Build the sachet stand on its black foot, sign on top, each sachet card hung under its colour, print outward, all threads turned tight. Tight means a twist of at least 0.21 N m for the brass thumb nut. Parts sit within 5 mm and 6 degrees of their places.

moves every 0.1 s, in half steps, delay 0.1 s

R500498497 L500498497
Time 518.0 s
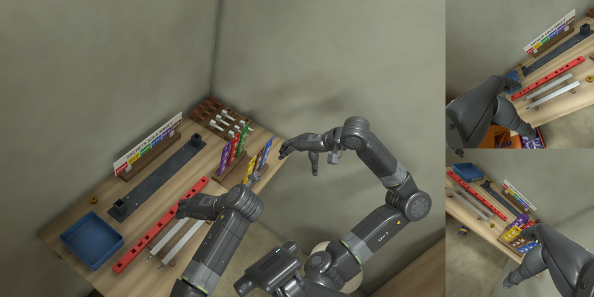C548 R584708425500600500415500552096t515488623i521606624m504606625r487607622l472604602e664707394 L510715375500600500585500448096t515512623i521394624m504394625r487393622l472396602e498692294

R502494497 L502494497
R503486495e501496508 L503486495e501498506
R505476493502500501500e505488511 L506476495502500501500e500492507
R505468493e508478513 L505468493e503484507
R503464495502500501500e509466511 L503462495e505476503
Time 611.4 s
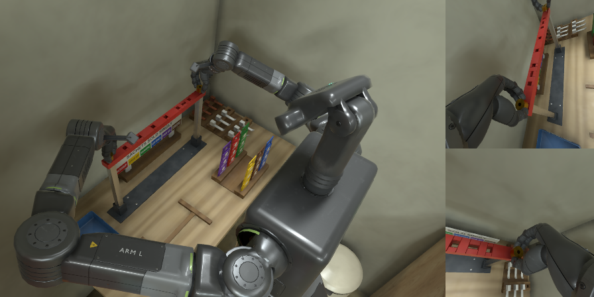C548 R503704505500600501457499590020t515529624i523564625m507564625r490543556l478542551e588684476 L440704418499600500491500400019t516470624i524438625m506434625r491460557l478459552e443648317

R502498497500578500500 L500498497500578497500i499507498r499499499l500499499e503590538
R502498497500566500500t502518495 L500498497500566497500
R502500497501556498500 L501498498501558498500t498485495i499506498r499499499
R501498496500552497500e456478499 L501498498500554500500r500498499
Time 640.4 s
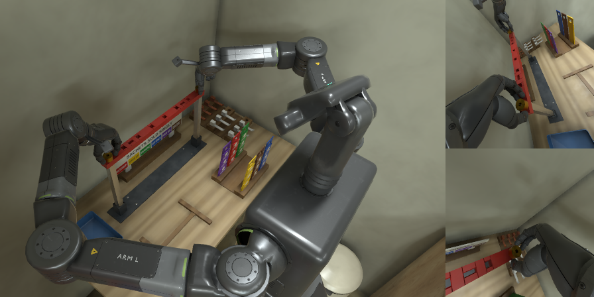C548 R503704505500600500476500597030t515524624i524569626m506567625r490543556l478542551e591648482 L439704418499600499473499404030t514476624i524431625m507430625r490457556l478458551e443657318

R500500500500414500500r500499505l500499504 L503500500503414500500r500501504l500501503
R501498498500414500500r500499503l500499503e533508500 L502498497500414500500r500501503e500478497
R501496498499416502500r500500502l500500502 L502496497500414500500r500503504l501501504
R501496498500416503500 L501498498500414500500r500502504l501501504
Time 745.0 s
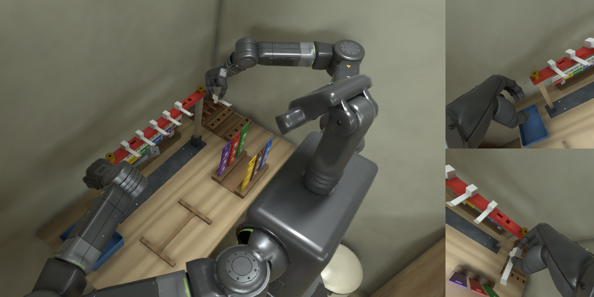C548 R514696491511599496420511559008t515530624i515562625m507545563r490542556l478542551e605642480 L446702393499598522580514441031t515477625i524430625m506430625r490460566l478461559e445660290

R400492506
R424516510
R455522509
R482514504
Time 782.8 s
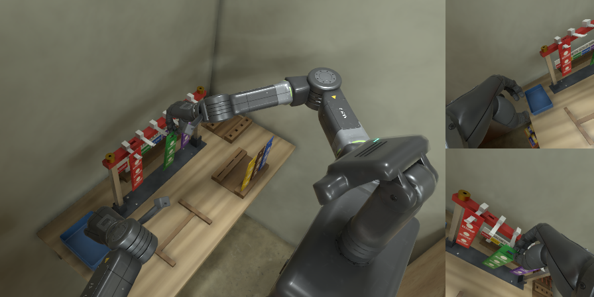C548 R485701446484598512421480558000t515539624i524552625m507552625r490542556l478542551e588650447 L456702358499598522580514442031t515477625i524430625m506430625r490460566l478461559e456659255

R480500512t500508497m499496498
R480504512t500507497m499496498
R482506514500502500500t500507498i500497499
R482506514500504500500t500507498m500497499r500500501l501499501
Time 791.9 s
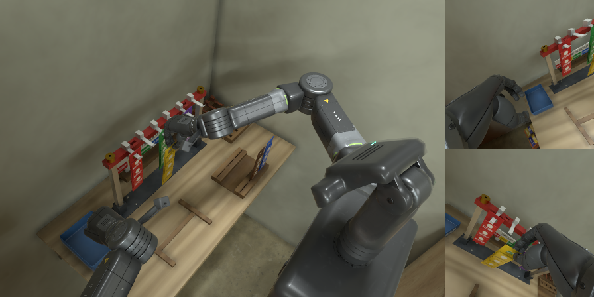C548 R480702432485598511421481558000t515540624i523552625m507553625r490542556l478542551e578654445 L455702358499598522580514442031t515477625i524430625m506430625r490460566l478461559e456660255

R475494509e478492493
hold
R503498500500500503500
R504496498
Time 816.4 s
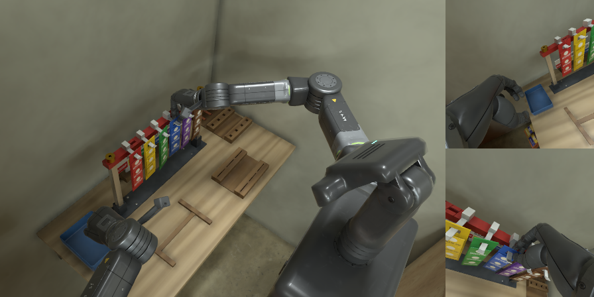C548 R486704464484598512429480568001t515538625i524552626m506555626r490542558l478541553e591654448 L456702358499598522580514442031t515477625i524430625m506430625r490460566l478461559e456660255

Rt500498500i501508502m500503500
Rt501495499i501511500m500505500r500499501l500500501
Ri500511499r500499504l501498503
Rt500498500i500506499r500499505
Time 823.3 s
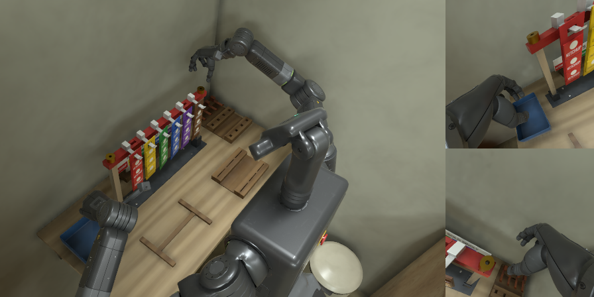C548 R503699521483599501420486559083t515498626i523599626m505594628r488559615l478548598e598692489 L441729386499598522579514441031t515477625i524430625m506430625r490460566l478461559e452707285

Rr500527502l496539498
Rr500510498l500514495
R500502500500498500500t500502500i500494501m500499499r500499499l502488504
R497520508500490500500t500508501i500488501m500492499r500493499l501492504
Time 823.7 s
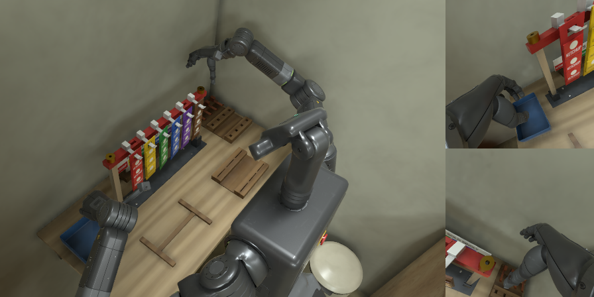C548 R503699521483599501420486559096t515488623i521606624m504606626r488604622l472600604e598692489 L441729386499598522579514441031t515477625i524430625m506430625r490460566l478461559e452707285

R493542515500482500500t500513501i500488501m500488500r500489500l500496502
R490556520498482503500t500515501i500488500m500487500r500488500l500498501
R489554517492484507500t500513500i500488500m500487500r500488500l500492501
R493540512483494515500t500513500i500489500m500488500r500488500l500487501
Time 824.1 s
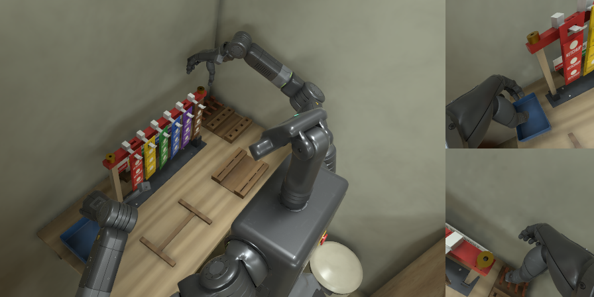C548 R502708524482598498415485550073t515503624i521590626m504592625r488592622l473590609e599696489 L441729386499598522579514441031t515477625i524430625m506430625r490460566l478461559e452707285

R497526508475504519500t500513500i500489500m500488500r500488500
R499518504471510521500t500512500i500488500m500488500r500488500
R499516504470510522500t500510500i500488500m500488500r500488500l500494499
R499518504469510524500t500509500i500487500m500488500r500488500l500489500
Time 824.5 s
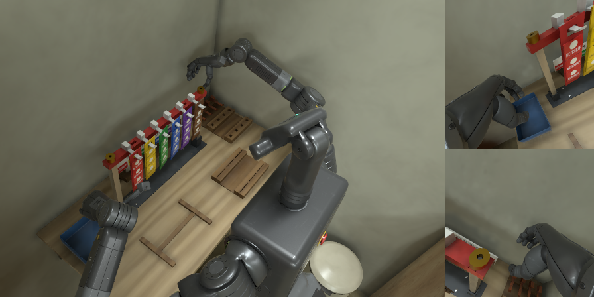C548 R500714525469594482418483554044t515517624i521575626m504577625r488576622l472579609e601700487 L441729386499598522579514441031t515477625i524430625m506430625r490460566l478461559e452707285

R499518504469510524500t500509500i500494500m500489500r500493500l500489500
R500520503470510522500t500509500i500494500m500495500r500495500l500495500
R499522502470510522500t500503500m500496500r500496500l500497500
R497522500470510522500t500501500i500499500m499500500r500497500
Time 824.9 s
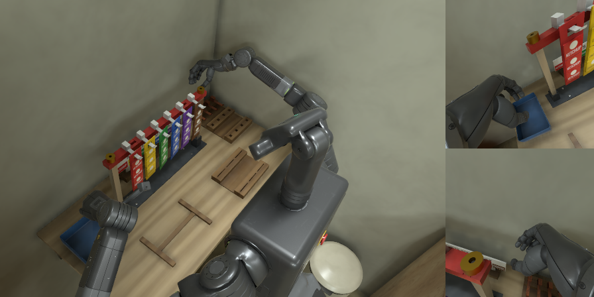C548 R499718526453581466425483564023t515528624i521565626m504566625r488567622l472568609e604704486 L441729386499598522579514441031t515477625i524430625m506430625r490460566l478461559e452707285

R496522502470510522500t501503499i500497499m500497500
R497522500470510522500t500502500i500500499m500499500
R496522499470510522500t500503500i500498500e507526491
R494522498470510522500t500504499i500498499m500499499e510526487
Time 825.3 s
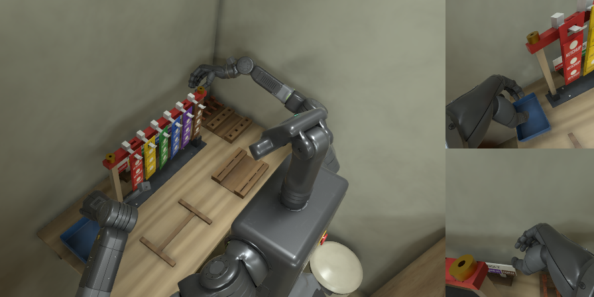C548 R498722526438564455432485572019t515530624i521563625m504564625r488564622l472566609e606710484 L441729386499598522579514441031t515477625i524430625m506430625r490460566l478461559e452707285

R494520495470510522500t500500501i500501500m499500500
R494520495470510522500t500499500m500501500
R492522494470510522500i500502501m500501501
R489524491473506522500
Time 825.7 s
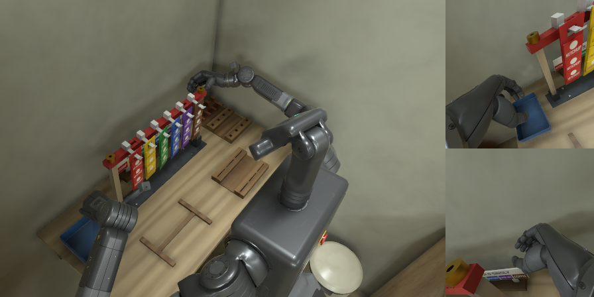C548 R496726525426543448440491579018t515530624i521563625m504564625r488564622l472566609e606717481 L441729386499598522579514441031t515477625i524430625m506430625r490460566l478461559e452707285

R486526489477500517500
R478528486483490512500
R472526481489482507500
R468522475494478505500
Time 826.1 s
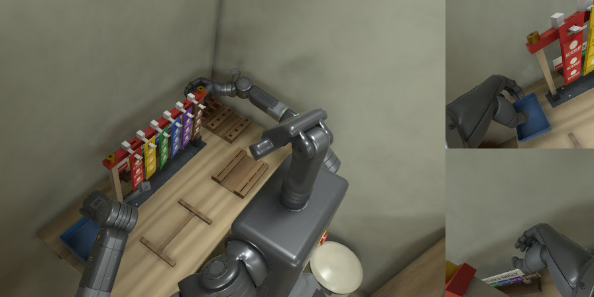C548 R492731523423526441438496579019t515530624i521564625m504564626r488564622l472566609e599725478 L441729386499598522579514441031t515477625i524430625m506430625r490460566l478461559e452707285

R471518475496480505500
R473518476498482503500
R474516478498484503500
R474514478498484503500
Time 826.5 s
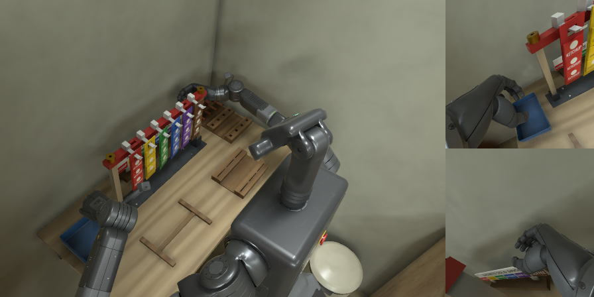C548 R486735518432522430428496569019t515530624i521564625m504564626r488564622l472566609e588727477 L441729386499598522579514441031t515477625i524430625m506430625r490460566l478461559e452707285

R474514478498484503500
R474514478496484502500
R478514480496486502500
R487508487
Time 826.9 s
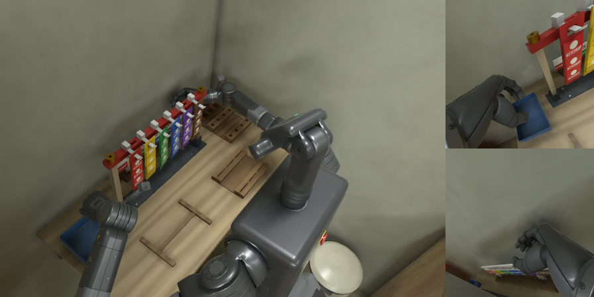C548 R481738514439518423421496561019t515530624i521564625m504564626r488564622l472566609e578726477 L441729386499598522579514441031t515477625i524430625m506430625r490460566l478461559e452707285

hold
hold
R504496498500500500500
R501498498
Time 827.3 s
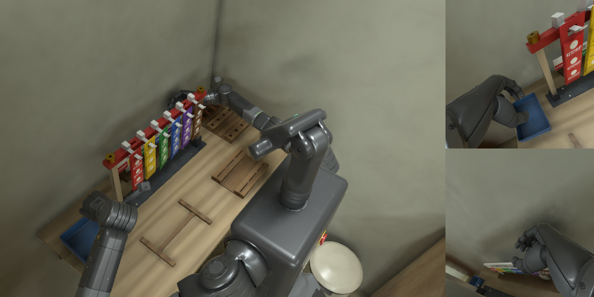C548 R480739513441518421420496559019t515530624i521564625m504564626r488564622l472566609e577726477 L441729386499598522579514441031t515477625i524430625m506430625r490460566l478461559e452707285

hold
hold
R498510493
R494522488
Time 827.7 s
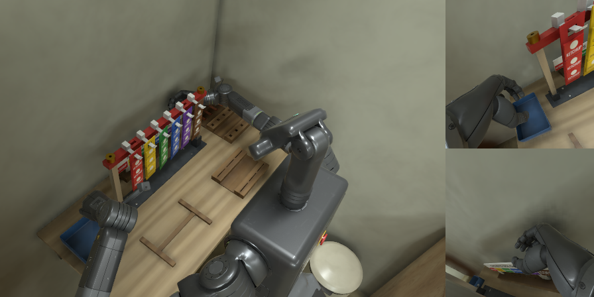C548 R480739513441518421419496559019t515530624i521564625m504564626r488564622l472566609e576727477 L441729386499598522579514441031t515477625i524430625m506430625r490460566l478461559e452707285

R491530485502500501500
R491530485
R489532484
R491532485
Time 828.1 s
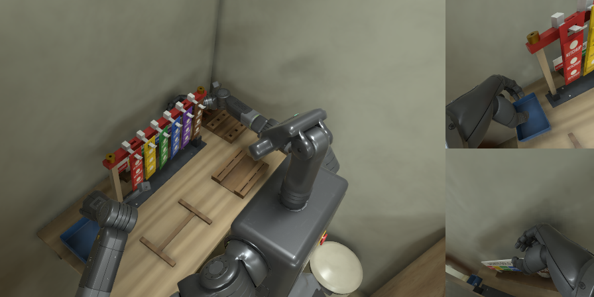C548 R478746510441518421419495559019t515530624i521564625m504564626r488564622l472566609e574729474 L441729386499598522579514441031t515477625i524430625m506430625r490460566l478461559e452707285

R491530485
R493530487
R493530487
R493528487
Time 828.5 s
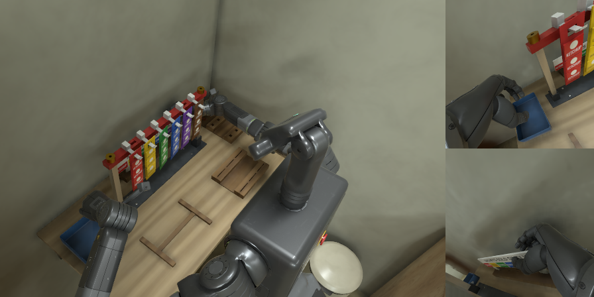C548 R476753508441518421420495559019t515530624i521564625m504564626r488564622l472566609e571731472 L441729386499598522579514441031t515477625i524430625m506430625r490460566l478461559e452707285

R496516489
R499506494
hold
hold
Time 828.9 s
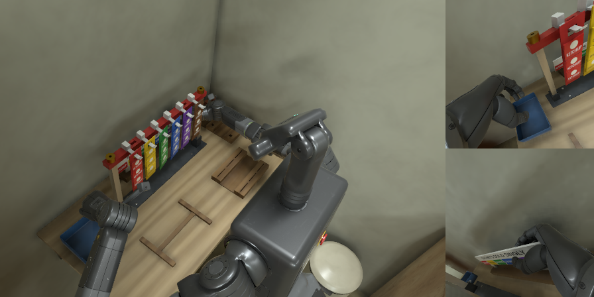C548 R475756506441518421420495559019t515530624i521564625m504564626r488564622l472566609e569731471 L441729386499598522579514441031t515477625i524430625m506430625r490460566l478461559e452707285

hold
Rt500504500i500495500m500494500r500495500l500494500 Lt500499500
hold
Rt500504500i500494500m500494499r500494500l500494500
Rt500504500i500494499m500494499r500494500l500494500
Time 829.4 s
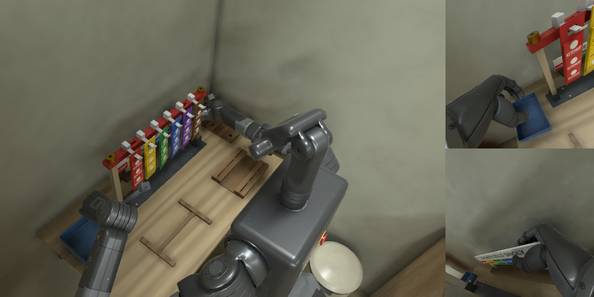C548 R475756506441518421420495559010t515534624i521559626m504559626r488560622l472560610e569731471 L441729386499598522579514441030t515476625i524430625m506430625r490460566l478461559e452707285

Rt500504500i500494500m500494500r500495500l500494500
Rt500504500i500495500r500494500l501494500
Rt500504500i500495500m500495500r500495500
Rt500504499i500498499m500499499r500494500l500496500
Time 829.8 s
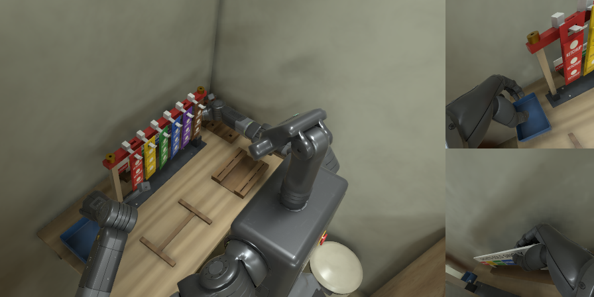C548 R475756506441518421420495559003t515536625i521553626m504554626r487553622l473554610e569731471 L441729386499598522579514441030t515476625i524430625m506430625r490460566l478461559e452707285

Rt501512496i499496498m500498498r500497499
Rt502520492i499493496m501497497r500496498
Rt502520492i499492496m501496498r501496498 L509486502
Rt502520493i499489496m500494498l501498499 L521462512
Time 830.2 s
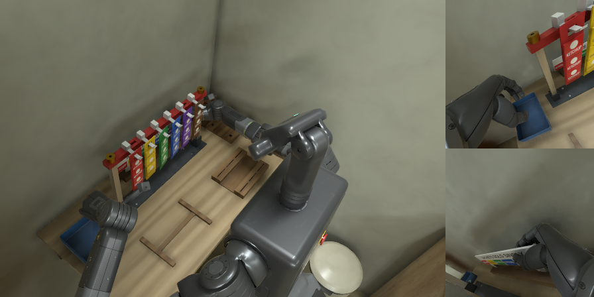C548 R475756506441518421419495559000t515538624i521554625m504553625r487552622l472551610e569731471 L441729386499598522579514441030t515476625i524430625m506430625r490460566l478461559e452707285

R501492498496500502500t502519493 L533436523
R503482500489500507500 L541418535500500497500
R503474500484500511500i500488495 L542412548
R502470501483500512500 L536414561
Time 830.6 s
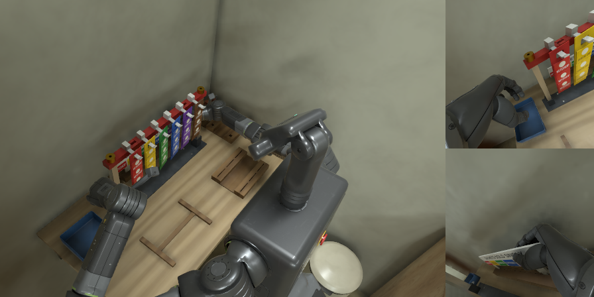C548 R475753506440511420420495559000t515538624i520553626m503552625r488551622l473550609e569731471 L449714393501598522580513441030t515476625i524430625m506430625r490460566l478461559e446705299

R503464502483500512500 L528422572498500499500
R505448506487500510500 L523426581500500497500
R511438511491500505500e525492514 L519428586500500497500e486438606
R515428517495500504500e532486520 L517432586500500497500e493424593
